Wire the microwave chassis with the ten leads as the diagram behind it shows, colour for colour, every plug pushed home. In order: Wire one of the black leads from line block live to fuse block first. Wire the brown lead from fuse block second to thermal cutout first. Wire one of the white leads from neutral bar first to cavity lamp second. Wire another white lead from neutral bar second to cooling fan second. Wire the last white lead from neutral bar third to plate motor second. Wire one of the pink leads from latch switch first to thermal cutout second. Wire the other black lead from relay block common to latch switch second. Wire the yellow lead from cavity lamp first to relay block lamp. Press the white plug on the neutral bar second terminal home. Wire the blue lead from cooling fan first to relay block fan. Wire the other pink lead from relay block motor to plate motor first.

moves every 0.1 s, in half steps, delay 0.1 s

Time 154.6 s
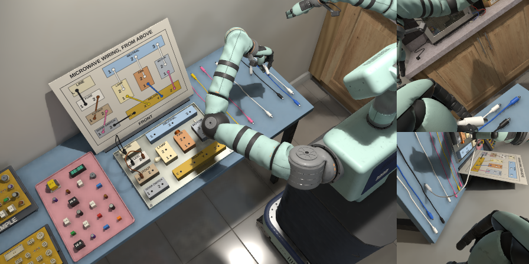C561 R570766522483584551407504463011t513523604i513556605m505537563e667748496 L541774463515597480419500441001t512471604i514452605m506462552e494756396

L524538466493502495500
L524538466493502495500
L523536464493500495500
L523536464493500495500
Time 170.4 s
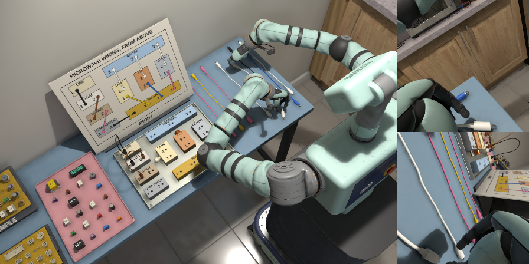C561 R514805502477591534418501443011t513523605i513556605m506536562e611767478 L557805442516596477419500442011t512477604i513444606m505463561e489781382

R522426478505510502500 L491428505495500496500e492462518
R523422476507510501500 L489424504495500496500m500500501
R525416475508512502500 L485420506493500495500
R526412474508514502500 L483418507492500493500
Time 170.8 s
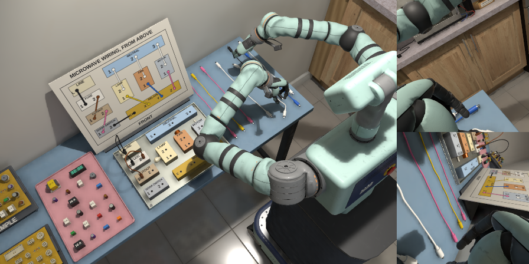C561 R519789497478589541414502450011t513523605i513556605m506536562e618759483 L554789443519595474419500441011t512477604i513444606m505463562e486772386

R528410473510516501500 L484414509492500493500
R528408473511516503500 L484414509492500493500
R526414474508514502500 L485420506492500493500
R517446481505510502500 L492452502
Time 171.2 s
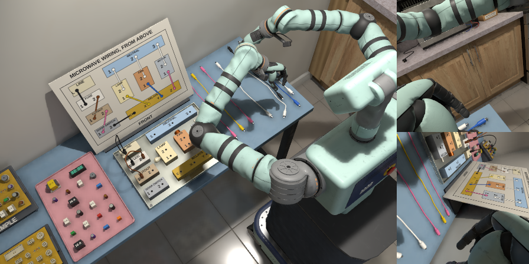C561 R525769492481584550408503460011t513523605i513556605m506536562e624748486 L551771445524591467419500441011t512477604i513444606m505463562e484759389

L497484499
hold
hold
hold
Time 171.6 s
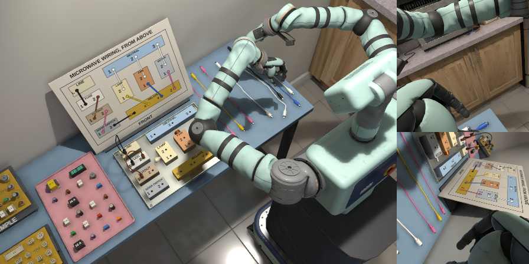C561 R526765490483584552407503463011t513523605i513556605m506536562e625744486 L550767446525591466419500441011t512477604i513444606m505463562e484754390

hold
hold
R503496498 L502498496
hold
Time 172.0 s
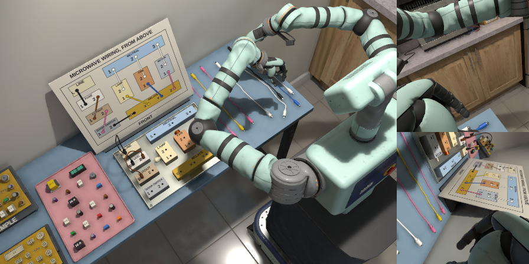C561 R527765490483584552407504463011t513523605i513556605m506536562e625744486 L550767446525591466419500441011t512477604i513444606m505463562e484754390

hold
hold
R501496497 B500504500
B499515499
L497496495500500500500 B499526498
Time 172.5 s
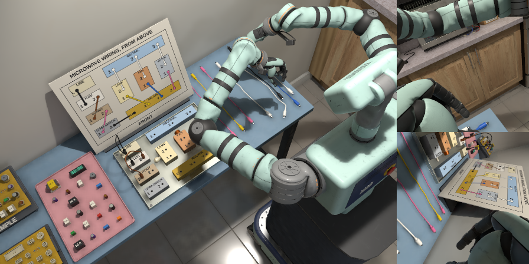C561 R527765490483584552407503463011t513523605i513556605m506536562e625743486 L550767445525591466419500441011t512477604i513444606m505463562e484755390

B499528499
B499520500
hold
R518498511498500501500
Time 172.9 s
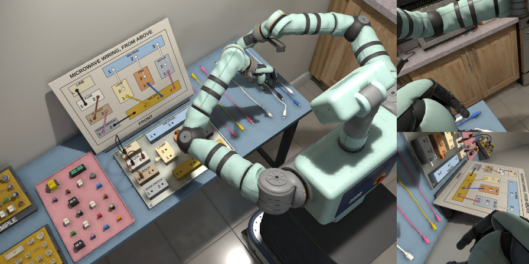C561 R516765482483583552407504464011t513523605i513556605m506536562e617743479 L540767437525591467419501442011t512477604i513444606m505463562e475754384

hold
hold
R492496491
hold
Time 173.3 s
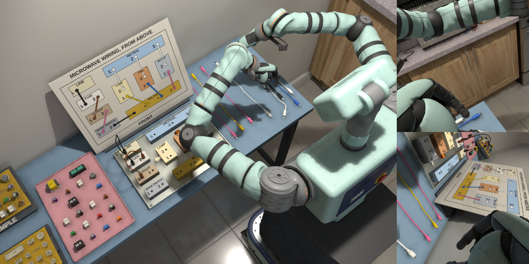C561 R520765485483584551407503464011t513523605i513556605m506536562e617743479 L543767440524591466419500442011t512477604i513444606m505463562e476754384

hold
hold
hold
R504498500
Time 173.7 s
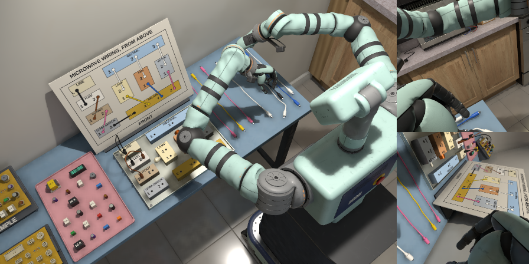C561 R518765483483584552407504463011t513523605i513556605m506536562e617743479 L541767438525591466419500442011t512477604i513444606m505463562e475754384

R494516506504496502500 L503516501
R479552516508490507500 L502548503
R471576526512488509500 L502568508500498500500
R470582533514488508500 L506574510
